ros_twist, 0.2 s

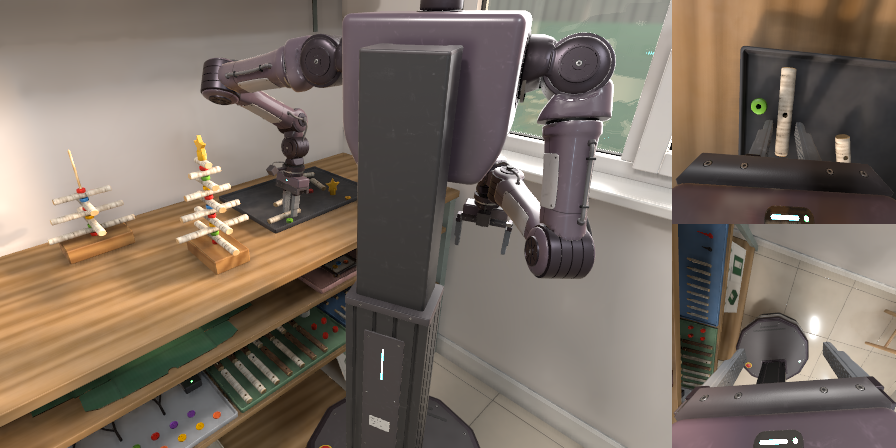R 307 -105 23, 0 0 -100, 0 -100 0, 110. L 277 479 20, -16 6 -98, 37 93 0, 31. Base. Camera -751 -184 611, 80 39 -47, 43 -90 -1

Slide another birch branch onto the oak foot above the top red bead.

right_twist: {linear: {x: 0.000, y: 0.000, z: 0.000}, angular: {x: 0.00, y: 0.00, z: 0.00}}
right_gripper: {position: 0.110}
left_twist: {linear: {x: 0.000, y: 0.000, z: 0.000}, angular: {x: 0.00, y: 0.00, z: 0.00}}
left_gripper: {position: 0.000}
cmd_vel: {linear: {x: 0.000, y: 0.000}, angular: {z: 0.00}}
